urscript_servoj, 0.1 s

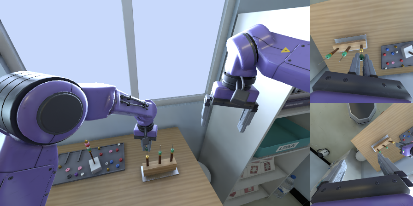R joints 140 24 69 80 90 124 -172, 478 -101 449, 0 0 -100, 0 100 0, 94. L joints 147 -5 10 94 15 -61 35, 529 159 211, 0 0 -100, -12 99 0, 14. Torso joints 719. Base. Camera 137 22 699, 83 21 -51, 24 -97 0
servoj([2.4386, 0.4248, 1.1989, 1.3968, 1.5669, 2.1727, -3.0074]) # right
rq_move(0) # right
servoj([2.5637, -0.0852, 0.1681, 1.6434, 0.2673, -1.0708, 0.6134]) # left
rq_move(216) # left
set_torso([0.719])
set_base([0.000, 0.000, 0.0000])

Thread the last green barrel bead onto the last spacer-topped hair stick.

servoj([2.5040, -0.0984, 0.1617, 1.6527, 0.2430, -0.9844, 0.5875]) # left
rq_move(255) # left
set_base([0.000, 0.000, -0.0002])
